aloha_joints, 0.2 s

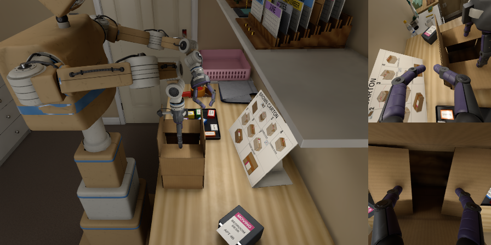R joints 93 -9 -115 71 -66 7 81, 405 -37 209, 6 0 -100, -1 100 0, 116, tips 0 -68 147, 0 65 149. L joints 67 28 -68 74 -49 8 116, 524 57 307, 24 -77 -60, -93 0 -38, 16, tips 0 16 146, 0 -16 147. Torso joints 674. Base. Camera 441 -839 872, -2 80 -60, 100 1 -2
[1.172, 0.495, -1.191, 1.300, -0.861, 0.140, 2.031, 0.13, 0.000, 0.016, 0.146, 0.000, -0.016, 0.147, 1.616, -0.156, -2.013, 1.236, -1.146, 0.123, 1.416, 0.92, 0.000, -0.068, 0.147, 0.000, 0.065, 0.149, 0.674, 0.000, 0.000, 0.000]

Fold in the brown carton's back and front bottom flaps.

[1.133, 0.547, -1.202, 1.422, -0.825, 0.095, 2.075, 0.13, 0.000, 0.017, 0.146, 0.000, -0.016, 0.147, 1.612, -0.156, -2.015, 1.232, -1.143, 0.123, 1.414, 0.96, 0.000, -0.069, 0.147, 0.000, 0.068, 0.147, 0.675, 0.000, 0.000, 0.000]
